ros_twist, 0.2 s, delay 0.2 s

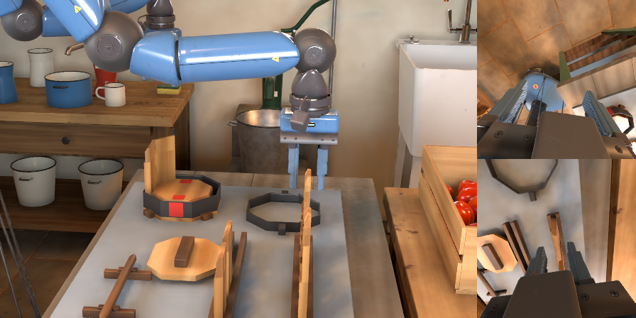R 537 -484 158, 0 0 -100, 82 -57 0, 36. L 545 157 203, 0 0 -100, 34 -94 0, 94. Base. Camera -122 -1425 603, 46 82 -34, 88 -48 1

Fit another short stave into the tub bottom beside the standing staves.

right_twist: {linear: {x: -0.002, y: -0.004, z: -0.045}, angular: {x: 0.00, y: 0.00, z: 0.00}}
right_gripper: {position: 0.000}
left_twist: {linear: {x: 0.000, y: 0.000, z: 0.000}, angular: {x: 0.00, y: 0.00, z: 0.00}}
left_gripper: {position: 0.094}
cmd_vel: {linear: {x: 0.000, y: 0.000}, angular: {z: 0.00}}
